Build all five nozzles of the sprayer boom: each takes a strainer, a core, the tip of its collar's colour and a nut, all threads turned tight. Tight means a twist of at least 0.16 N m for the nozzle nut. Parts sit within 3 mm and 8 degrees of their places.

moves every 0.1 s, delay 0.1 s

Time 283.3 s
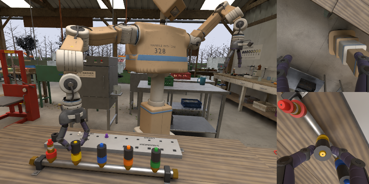C512 R443577366501600500574500568027t500478645i500521646e432477411 L648500478500600500411500455126t500575646i500426647e646406531

R501499503500558500500
R501499503500557500500
R501499503500558500500
R501499503500557500500
R501499502500557500500
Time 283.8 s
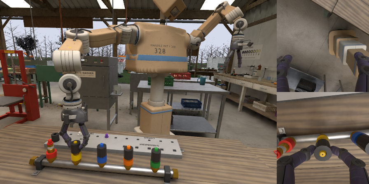C512 R444577366500600500596499470027t500478645i500521646e432480412 L648500478500600500411500455126t500575646i500426647e646406531

R501499502500559500500
R501499502500557500500
R501499502500558500500e504504497
R500499502500558500500
R500499501500559500500
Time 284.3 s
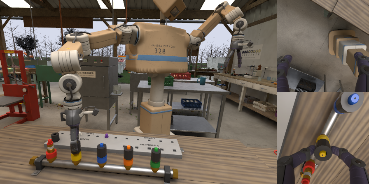C512 R444577366500600499524500403027t500478645i500522646e432483412 L648500478500600500411500455126t500575646i500426647e646406531

R500499502500559499500
R500499502500558500500
R500499502500557500500
R499499502500551500500
R499499502500540500500
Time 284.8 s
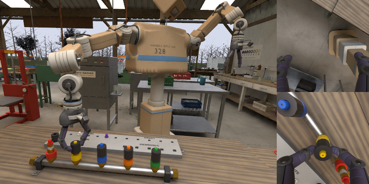C512 R444577365500600500428500431027t500478645i500522646e433486413 L648500478500600500411500455126t500575646i500426647e646406531

R499499502500524500500
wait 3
Rt500516494i500476491
Rt500499500i500499500
Rt500498500i500502500
R500499502t500497500i500504500
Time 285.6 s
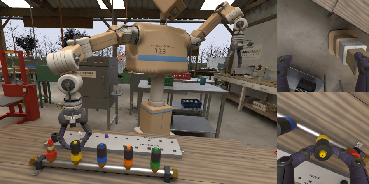C512 R443577365500600500407500463029t500477645i500522646e433487413 L648500478500600500411500455126t500575646i500426647e646406531

Rt500495500i500507500
Rt500494500i500507500
Rt500496500i500504500
hold
R501498501500492500500
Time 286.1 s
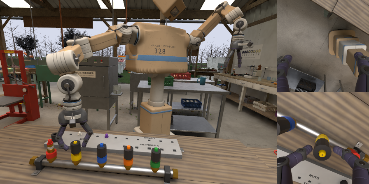C512 R443577365500600500407500462044t500469645i500530646e433487413 L648500478500600500411500455126t500575646i500426647e646406531

R501498502500477500500
R501498502500462500500
R500498502500451500500
R500498502500445500500
R500498502500442500500e500492498
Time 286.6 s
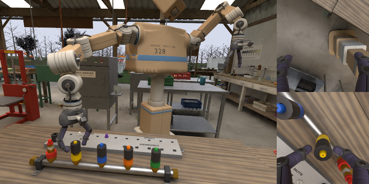C512 R443577365500600500444500417044t500469645i500530646e433485413 L648500478500600500411500455126t500575646i500426647e646406531

R500498502500442500500
R500498502500443499500
R501498502500443499500
R500498502500443500500
R500498502500443500500
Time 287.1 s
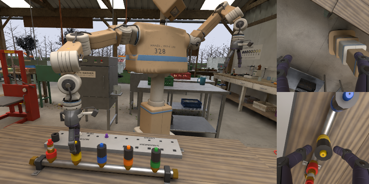C512 R443577366501600500534500406044t500469645i500530646e433483412 L648500478500600500411500455126t500575646i500426647e646406531

R500498502500443500500
R501498501499442500500
R500498501499442500500
R500498502500442500500
R501498502500443500500
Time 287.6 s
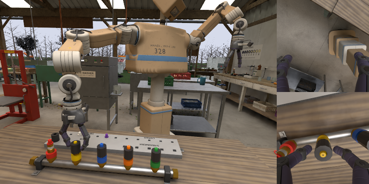C512 R443577366500600500598500482044t500469645i500530646e433480411 L648500478500600500411500455126t500575646i500426647e646406531

R501498502500442500500e504493495
R501498501500442500500
R501498501500442500500
R500499502499442500500
R500498502499443500500
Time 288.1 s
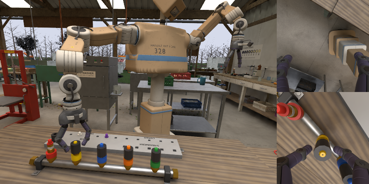C512 R443577366500600501565499576044t500469645i500530646e434477410 L648500478500600500411500455126t500575646i500426647e646406531

R500498502500441500500
R501498501500442500500
R501498501499443500500
R500498501499442500500
R500498502500442500500
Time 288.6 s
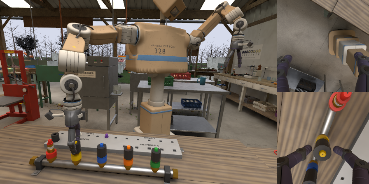C512 R443577366500600500467500595044t500469645i500530646e434475409 L648500478500600500411500455126t500575646i500426647e646406531

R500498502500441500500
R500498501500442500500e506491495
R500498501500442500500
R501498501499442500500
R501498502499447500500
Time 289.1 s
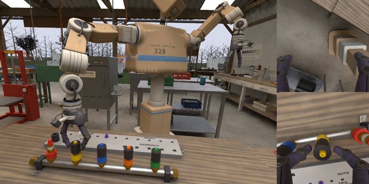C512 R443577366500600500402500519044t500469645i500530646e435471407 L648500478500600500411500455126t500575646i500426647e646406531

R500498502500453500500
R500498502500467500500
R500498501500485500500
hold
hold
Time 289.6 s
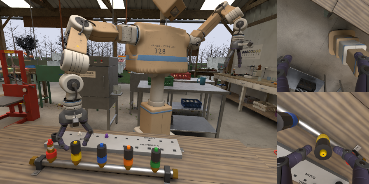C512 R443577366500600500412500452044t500469645i500530646e436469407 L648500478500600500411500455126t500575646i500426647e646406531

Rt500504500i500495500
hold
hold
Rt500504500i500496500
Rt500504501i500496501
Ri500496500
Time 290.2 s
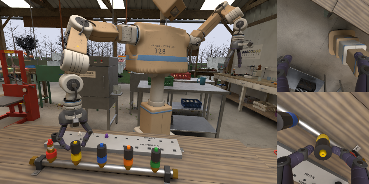C512 R443577366500600500412500452034t500474645i500525646e436470407 L648500478500600500411500455126t500575646i500426647e646406531

Rt500504499i500493498
Rt500515494i500476490
Rt500526488i500462480
Rt500529486i500458476
R501498502500508500500t500529486i500458476
R500498502500523500500
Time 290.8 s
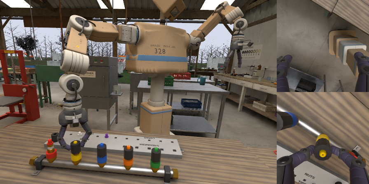C512 R443577366500600500412500453027t500478645i500522646e436470407 L648500478500600500411500455126t500575646i500426647e646406531

R500498502500538500500
R500498502500550500500
R500498501500556500500
R500498501500557500500
R500498502500557500500
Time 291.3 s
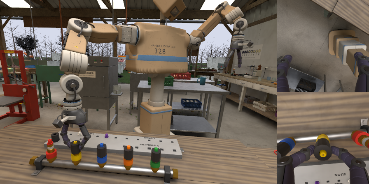C512 R444578366500600500405500530027t500478645i500521646e435472408 L648500478500600500411500455126t500575646i500426647e646406531

R500498502500558500500
R499498502500558501500
R499498502500558501500
R499498502500558500500
R499498502500559500500
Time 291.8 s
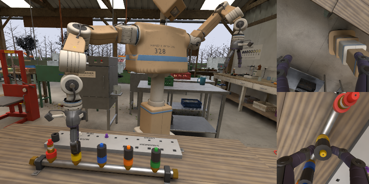C512 R444578366500600500477500597027t500478645i500521646e434475409 L648500478500600500411500455126t500575646i500426647e646406531

R499498502500558500500
R499498502500558500500
R499498503500557500500
R499498503500559501500e502503499
R499498503501558501500
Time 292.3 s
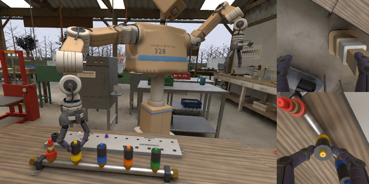C512 R444578365500600500573500568027t500478645i500521646e433478410 L648500478500600500411500455126t500575646i500426647e646406531

R499498503500558500500
R499498503500558500500
R500498504500558500500
R500498504500558500500
R500498504500558500500
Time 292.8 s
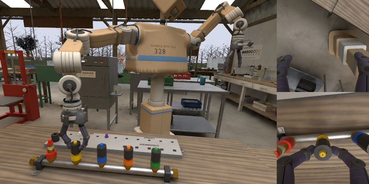C512 R443578365500600500596500471027t500478645i500522646e433480411 L648500478500600500411500455126t500575646i500426647e646406531

R500498503501558500500
R501498503501558500500
R501498503500558500500
R501498503500558500500
R501498503500558500500
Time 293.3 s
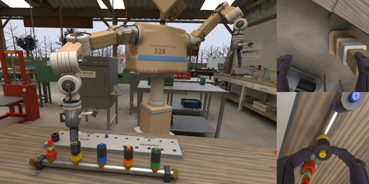C512 R443578365500600500523500403027t500478645i500522646e433484412 L648500478500600500411500455126t500575646i500426647e646406531

R501498503500558500500e503503499
R501498502500558500500
R501498502500558500500
R501498502500554500500
R501498502500547500500
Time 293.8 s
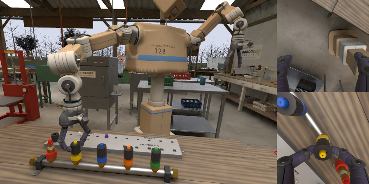C512 R443578366500600500428500430027t500478645i500521646e433486413 L648500478500600500411500455126t500575646i500426647e646406531

R501498502500533500500
R501498502500515500500
hold
hold
hold
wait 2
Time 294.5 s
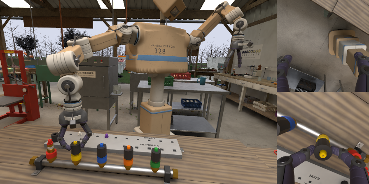C512 R443578366500600500407500462027t500478645i500521646e434487413 L648500478500600500411500455126t500575646i500426647e646406531

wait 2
Rt500515495i500477491
Rt500499500i500499500
Rt500498500i500502500
R501498501t500496500i500503500
Rt500495500i500506500
Rt500495500i500506500
R500498502
Rt500499501i500502500
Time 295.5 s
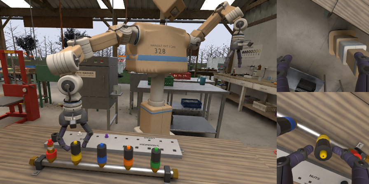C512 R444578365500600500407500462040t500471645i500528646e434487413 L648500478500600500411500455126t500575646i500426647e646406531

R500498502499492500500
R500498502499477500500
R501498502500462500500
R501498501500450500500
R501498501500444500500t500499500
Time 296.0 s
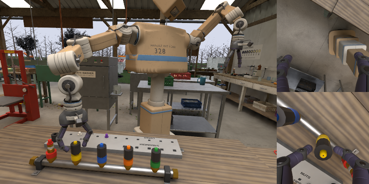C512 R444578366500600500422500437043t500470646i500530646e433487413 L648500478500600500411500455126t500575646i500426647e646406531

R500498501500443500500
R500498502500442500500
R500498502500442500500
R500498502500443500500e501491497
R501498501500441500500
